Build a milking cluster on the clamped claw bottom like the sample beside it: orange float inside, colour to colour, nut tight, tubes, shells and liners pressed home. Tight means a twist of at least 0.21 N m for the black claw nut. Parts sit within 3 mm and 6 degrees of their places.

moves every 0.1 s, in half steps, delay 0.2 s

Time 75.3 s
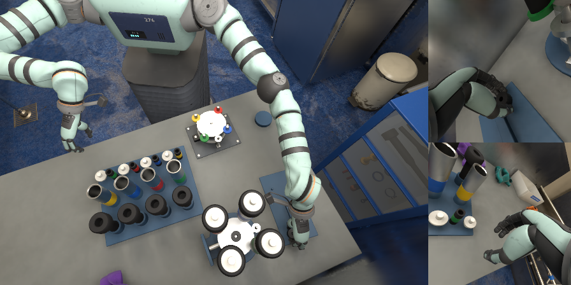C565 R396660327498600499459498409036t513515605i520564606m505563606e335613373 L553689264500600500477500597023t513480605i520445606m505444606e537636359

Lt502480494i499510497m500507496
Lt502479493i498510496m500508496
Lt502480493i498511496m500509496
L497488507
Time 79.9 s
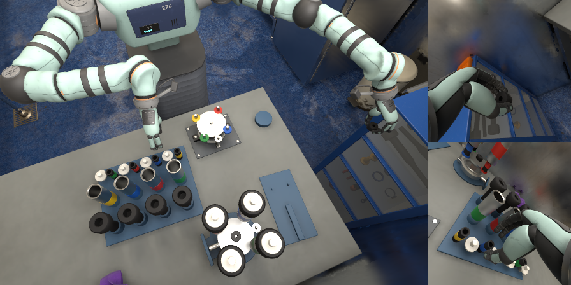C565 R456660330499600498506498400036t513515605i520564606m505563606e380613343 L624666348500600500435500576019t514476604i521447605m506444604e569625427

hold
hold
hold
R498480504500498500500
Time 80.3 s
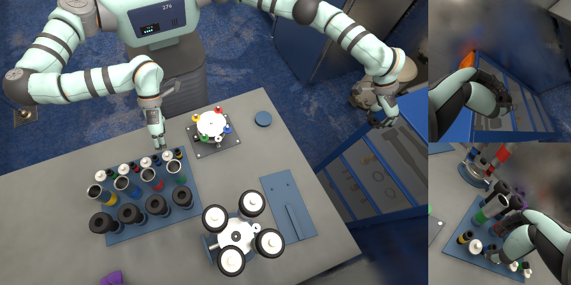C565 R456660330499600498506498400036t513515605i520564606m505563606e381613343 L623666347500600500435500576019t514476604i521447605m506444604e569625428

R495464503500494500500
R488462500500488500500
R481468500500482500500
R473472498502476499500
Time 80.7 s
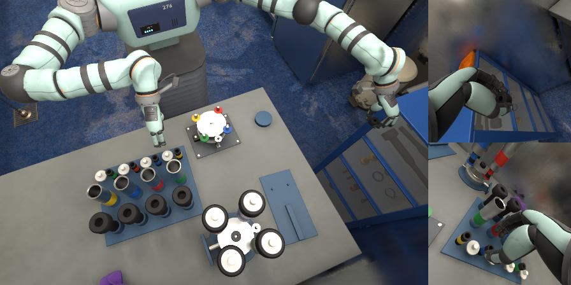C565 R455655330499600498511498401036t513515605i520564606m505563606e378610344 L623666347500600500435500576019t514476604i521447605m506444604e569625428

R465472496502470499500
R460472496502468499500
R458474498502468499500
R458478498502468499500
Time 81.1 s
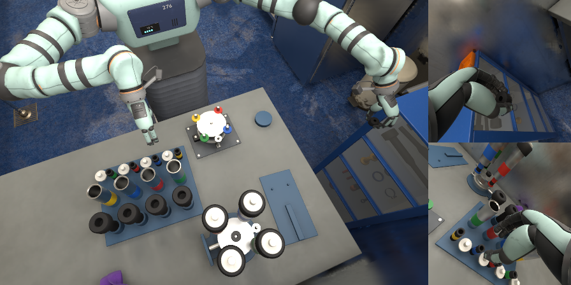C565 R449649329499600499532499405036t513515605i520564606m505563606e366612347 L623666347500600500435500576019t514476604i521447605m506444604e569625428

R457480496500468500500
R457480496500468500500
R456482497502470499500
R463486497502476499500
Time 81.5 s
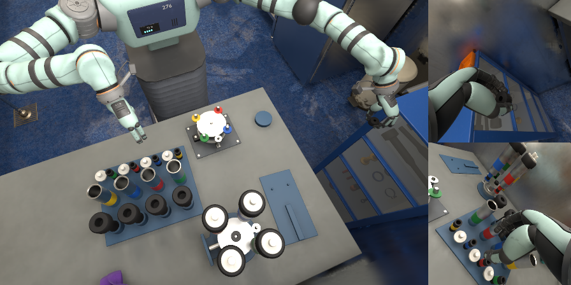C565 R440645328500600499554499416036t513515605i520564606m505563606e353613353 L623666347500600500435500576019t514476604i521447605m506444604e569625428

R473488498500484500500
R486492500501492502500
hold
hold
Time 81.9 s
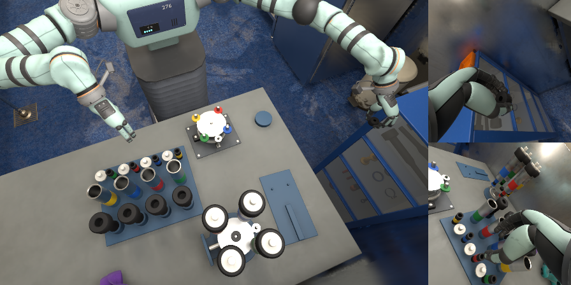C565 R434643327500600500565500424036t513515605i520564606m505563606e346612357 L623666347500600500435500576019t514476604i521447605m506444604e569625428

L497496502
L492494503
L472492504500502500500
L447490505500504500500
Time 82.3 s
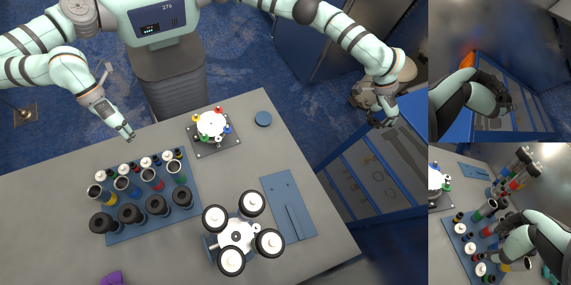C565 R434643327500600500565500424036t513515605i520564606m505563606e346612357 L623666347500600500435500576019t514476604i521447605m506444604e569625428

L423486505498508501500
L403484506498510501500
L393484505500510500500
L392484504501512502500
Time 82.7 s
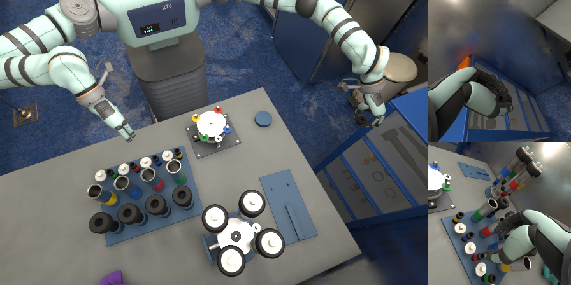C565 R434643327500600500565500424036t513515605i520564606m505563606e346612357 L607664348500600500439501579019t514476604i521447606m506444604e573624438

L392486504499512503500
L393486505499512503500
L393486505499512503500
L393486505499512503500
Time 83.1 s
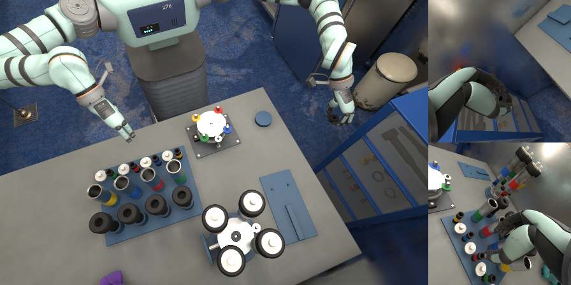C565 R434643327500600501565501424036t513515605i520564606m505563606e346612357 L581662348500600499446501584019t514476604i521447606m506444604e574621443

L393486505499514503500
L392488504501514502500e495492480
L392488504501514502500
L393488505499512503500
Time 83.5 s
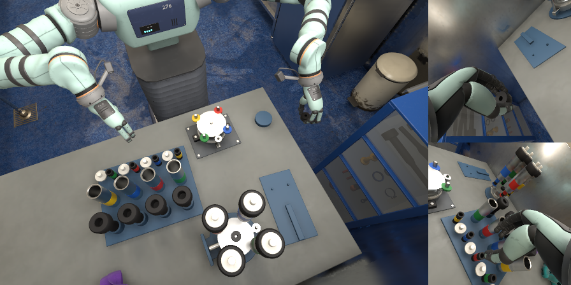C565 R434643327500600500565500424036t513515605i520564606m505563606e346612357 L561660349500600499454501589019t514476604i521447606m506444604e574620442

L393490505499512503500
L394490504501514502500
L394492504501514502500
L394494504498512501500i497512496m499509497
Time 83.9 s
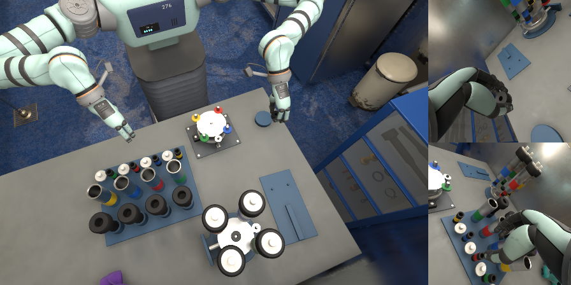C565 R434643327500600500565500424036t513515605i520564606m505563606e346612357 L537658349499600499463501593019t514476604i521447606m506444604e571619434

L394496504498512501500
L395498506501512502500
L395502506501510502500
L397506505498510501500
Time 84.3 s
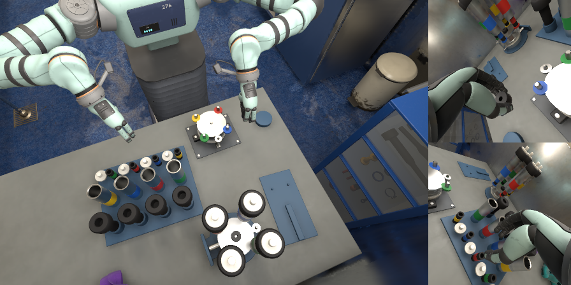C565 R434643327500600500565500424036t513515605i520564606m505563606e346612357 L514658350498600499471501596019t514476604i520446605m505444605e565620421

L409512505498510501500
L426520506500508500500
L455526504500506500500
L480530503
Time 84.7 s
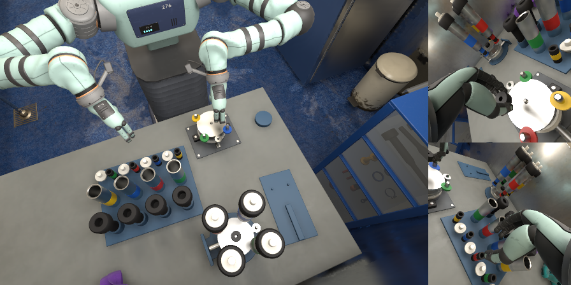C565 R434643327500600500565500424036t513515605i520564606m505563606e346612357 L493662350499600498479501598019t514477604i520446605m505444605e556621408

L495518503
Lt501480493
R499496503
hold
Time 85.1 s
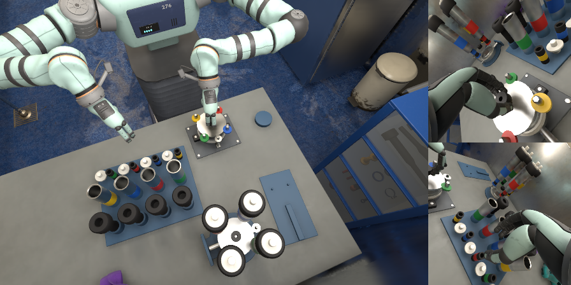C565 R434643327500600500565500424036t513515605i520564606m505563606e346612357 L491666350498600499479501598019t513476604i520447605m505444605e555625407

L501498502
L501498502
L501498502501500502500
L504498500502500503500
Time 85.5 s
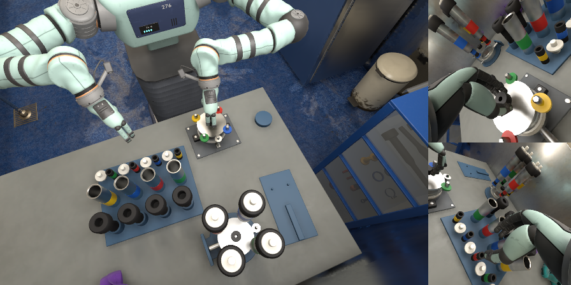C565 R433643327500600500565500424036t513515605i520564606m505563606e346612357 L491666350498600499479501598019t513476604i520447605m505444605e555625407

L504504500502500503500
L504514502
L500514504
hold
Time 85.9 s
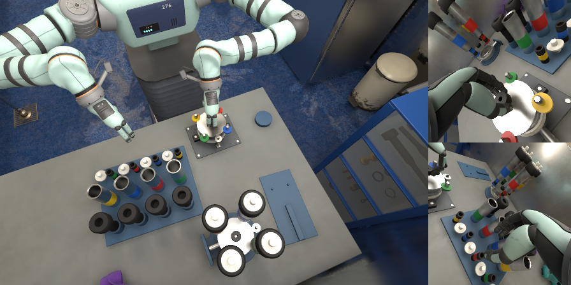C565 R433643327500600500565500424036t513515605i520564606m505563606e346612357 L492668350496600500479499598019t513476604i520447605m505444605e555626408

L501498502
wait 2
L501498502500516500500
L501498502498546501500
L499498503498566501500
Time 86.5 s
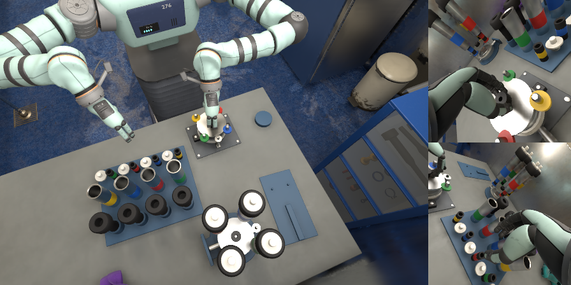C565 R433643327500600500565500424036t513515605i520564606m505563606e346612357 L492669350496600500481499598018t513477604i520447605m505444605e556627409

L501498502496574500500
L500500500496574500500
L500498500496574500500
L500498500498574501500
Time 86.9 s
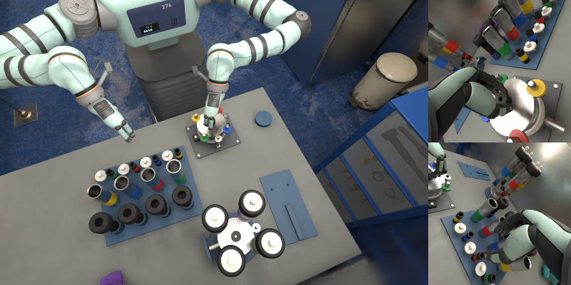C565 R434643327500600500565500424036t513515605i520564606m505563606e346612357 L492669350497600500536501593019t513477604i520447605m505445604e561632416

L500500500498572501500
L499498498496572500500i498511496m500507498
L499498498496574500500
L499498498497558502500
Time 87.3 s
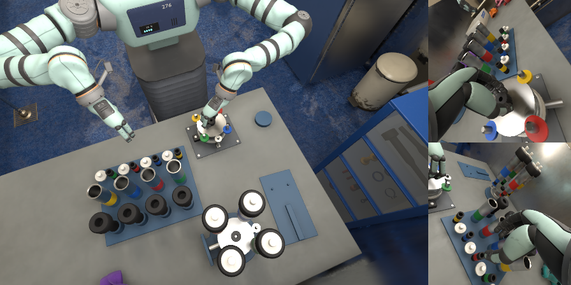C565 R434643327500600500565500424036t513515605i520564606m505563606e346612357 L492669350497600500580502560019t514477605i520447605m505445604e561634417

L497498499499528503500
L497498499500508500500
hold
Lt498479493
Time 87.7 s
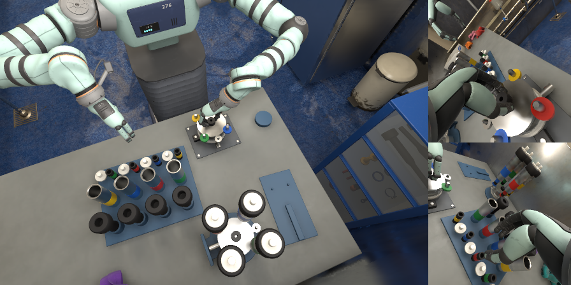C565 R434643327500600500565500424036t513515605i520564606m505563606e346612357 L492669350496600500593503537019t515478605i520447605m505446605e559636414

L498498501
hold
hold
hold
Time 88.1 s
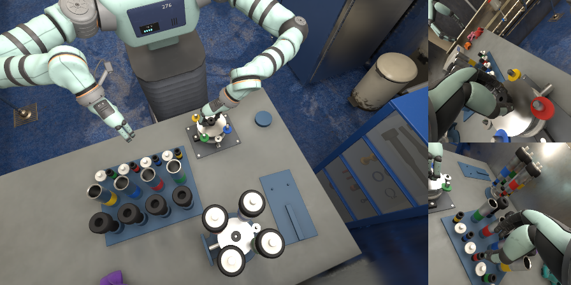C565 R434643327500600500565500424036t513515605i520564606m505563606e346612357 L492669350497600500593503537019t514477605i520447605m505445605e559636414

Lt499487496i499506498m500504498
Lt500498500i500501500m500501500
Lt500501500i500499500m500499500
Lt500501500i500498500m500498500
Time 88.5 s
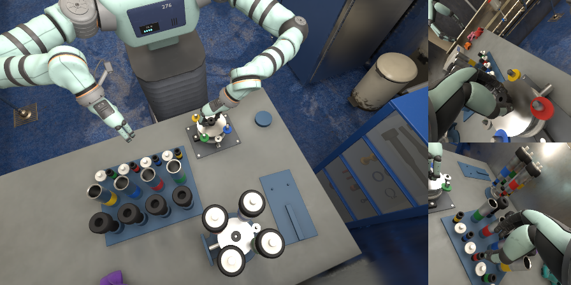C565 R434643327500600500565500424036t513515605i520564606m505563606e346612357 L492669350496600500593503537021t514479605i520447605m505445605e559636414

Lt500501500i500498500m500498500
Lt499501500i500497500m500497500
Lt499506499i500492500m500493500
L499496503t498509499i500490500m500492500
Lt498507500
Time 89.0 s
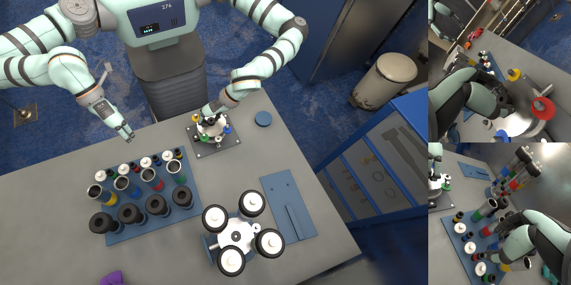C565 R434643327500600500565500424036t513515605i520564606m505563606e346612357 L492669350496600500593503537028t514482605i520442605m505441605e559636414

Lt499502500
hold
hold
L496498493
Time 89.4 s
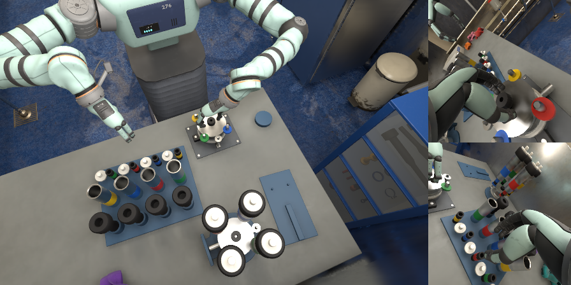C565 R434643327500600500565500424036t513515605i520564606m505563606e346612357 L492669350496600500593503537041t513488604i520435606m505435605e559636414

L483500473500500496500
L471500461500500493500
L466500472
L465498489499500498500t500495500
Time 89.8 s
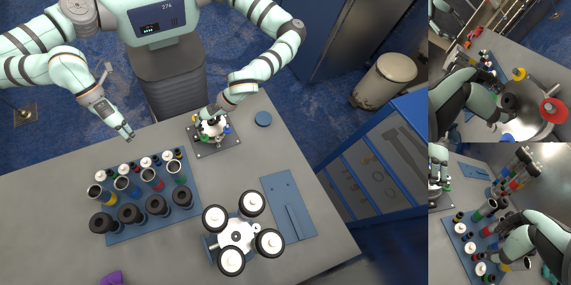C565 R434643327500600500565500424036t513515605i520564606m505563606e346612357 L489670345499600500593501537044t513491604i520434606m505435605e555635409

L467496511t502494500
L473496529t503493500
L487496539t505495500
L505498539t507499501
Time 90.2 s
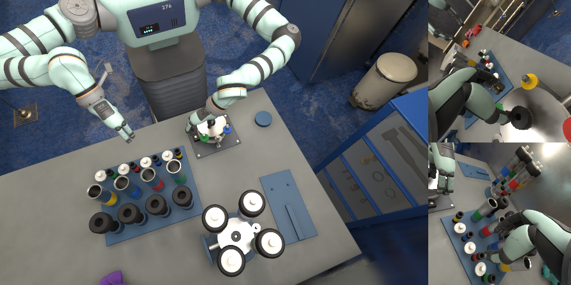C565 R433643327500600501565500424036t513515605i520564606m505563606e346612357 L482670345500600500593500537037t508485604i520434606m505435605e552635406

L523500530t506504501
L535500514t504506501
L537500496t501509501
L530500479t496510501
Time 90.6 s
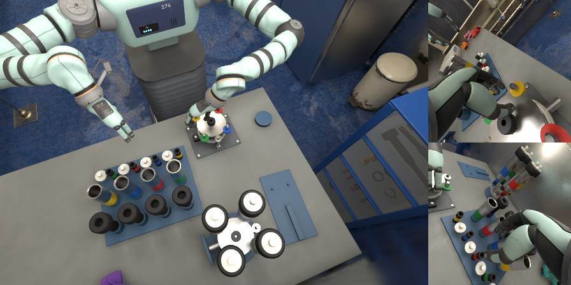C565 R433642327500600500565500424036t513515605i520564606m505563606e346612357 L486669350500600500593500537033t519480604i520434606m505435605e556635411

L515500467t493509500
L498500463t490507500
L482500471t488498500
L468498489t489492500
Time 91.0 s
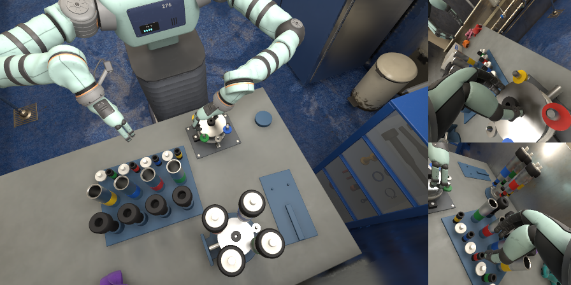C565 R434643327500600500565500424036t513515605i520564606m505563606e346612357 L489670344500600500593500537051t518498604i520434606m505435605e555635409

L464496510t492488500
L470494528t496488500
L487494539t501489500
L504498540t506494500
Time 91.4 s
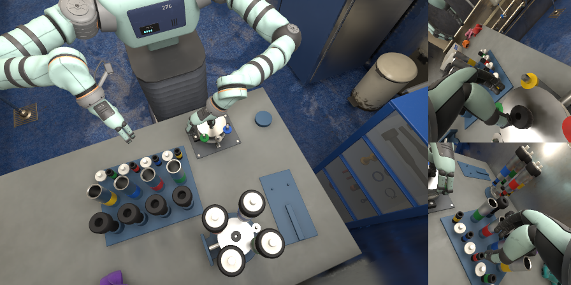C565 R433643327500600501565500424036t513515605i520564606m505563606e346612357 L483670345500600500593500537041t503489604i520434606m505435605e552635406

L522500531t509500501
L533500515t509505501
L537502496t506511502
L534502479t501515502
